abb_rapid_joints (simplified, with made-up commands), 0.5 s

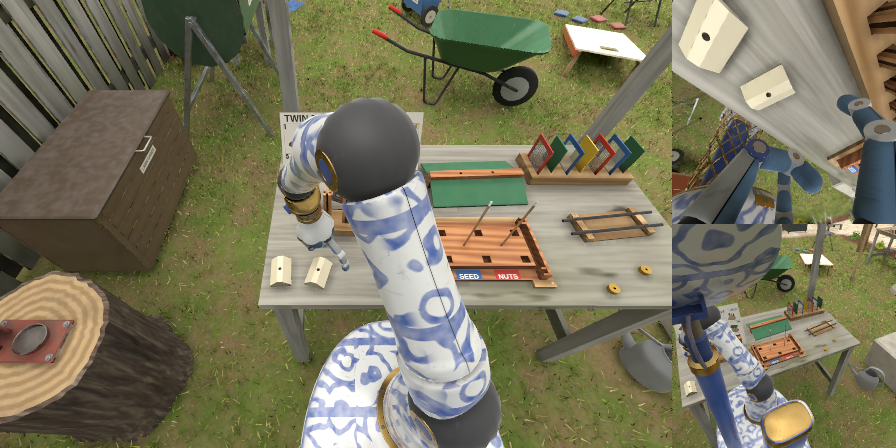R joints -35 33 -5 111 -7 45 109, 417 182 915, -5 -18 -98, 30 -94 16, 98, tips 0 26 97, 63 36 146, -63 36 146. Torso joints 578. Base. Head 0 54. Camera 13 151 1593, 59 0 -81, 0 -100 0
MoveAbsJ [-35.4,33.2,-4.8,110.6,-6.9,44.7,109.2], v10, fine, tool0;
g_MoveTo 98.3;
Set_thumb [0.0,26.0,96.7];
Set_index [63.0,36.4,146.5];
Set_middle [-63.0,36.4,146.5];
Set_torso [578.1];
Set_base [0.0,0.0,0.0];
Set_head [0.0,54.0];

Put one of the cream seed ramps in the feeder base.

MoveAbsJ [-47.1,44.5,-12.1,101.0,1.1,45.3,141.7], v200, fine, tool0;
Set_thumb [0.0,26.3,97.1];
Set_index [63.5,36.6,146.7];
Set_middle [-63.5,36.6,146.7];
Set_base [-0.1,0.1,0.0];
Set_head [0.1,54.0];
